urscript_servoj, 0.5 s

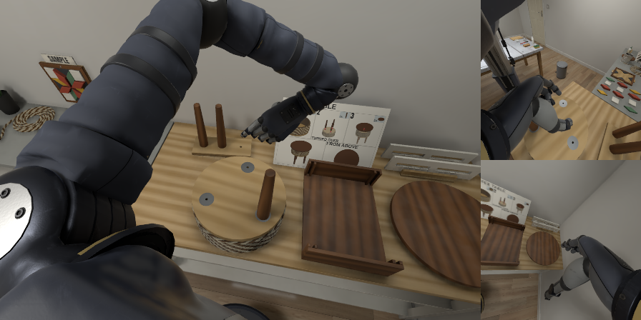R joints 108 72 -67 121 -93 97 -132, 442 -303 1450, 0 0 -100, 100 0 0, 96, tips 15 -12 123, 21 106 124, 4 106 125, -13 107 122, -28 104 102. L joints 106 21 -129 80 116 -114 -123, 480 282 1230, 4 64 -77, 100 -7 0, 38, tips 15 -10 124, 15 -83 125, 6 -44 74, -10 -40 66, -21 -39 59. Torso joints 937. Base. Head 37 52. Camera 111 46 1642, 49 37 -78, 60 -80 0
servoj([1.8786, 1.2505, -1.1651, 2.1088, -1.6186, 1.6961, -2.3072]) # right
rq_move(0) # right
set_thumb([0.015, -0.012, 0.123]) # right
set_index([0.021, 0.106, 0.124]) # right
set_middle([0.004, 0.106, 0.125]) # right
set_ring([-0.013, 0.107, 0.122]) # right
set_little([-0.028, 0.104, 0.102]) # right
servoj([1.8488, 0.3654, -2.2591, 1.3913, 2.0252, -1.9842, -2.1452]) # left
rq_move(154) # left
set_thumb([0.015, -0.010, 0.124]) # left
set_index([0.015, -0.083, 0.125]) # left
set_middle([0.006, -0.044, 0.074]) # left
set_ring([-0.010, -0.040, 0.066]) # left
set_little([-0.021, -0.039, 0.059]) # left
set_torso([0.937])
set_base([0.000, 0.000, 0.0000])
set_head([0.6479, 0.9014])

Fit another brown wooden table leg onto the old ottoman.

servoj([1.8765, 1.2517, -1.1662, 2.1109, -1.6197, 1.6940, -2.3066]) # right
servoj([1.7693, 0.4038, -2.3859, 0.8464, 2.4080, -2.0140, -2.1035]) # left
set_middle([0.006, -0.044, 0.073]) # left
set_torso([0.939])
set_base([0.000, 0.000, -0.0002])
set_head([0.6466, 0.9013])
